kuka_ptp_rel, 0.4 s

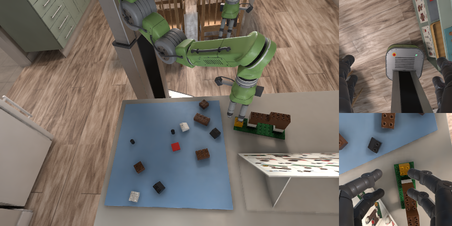R joints 17 8 38 70 115 154 8, 526 -334 996, 1 0 -100, 0 100 0, 40, tips 19 -28 146, 18 28 147, -18 28 146, -18 -28 147. L joints -15 -47 81 76 125 141 -130, 370 118 987, 0 0 -100, 0 -100 0, 126, tips 18 74 147, 18 -74 147, -18 -74 147, -18 74 147. Torso joints 819. Base. Camera 526 -744 1565, -33 46 -83, 90 42 -13

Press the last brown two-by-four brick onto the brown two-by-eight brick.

R: PTP_REL {A1 5.20, A2 -16.78, A3 3.85, A4 13.44, A5 -1.04, A6 1.29, A7 -1.19}
R: GRIP(39.6)
L: PTP_REL {A1 0.03, A2 0.12, A3 -0.01, A4 -0.13, A5 0.00, A6 0.00, A7 -0.03}
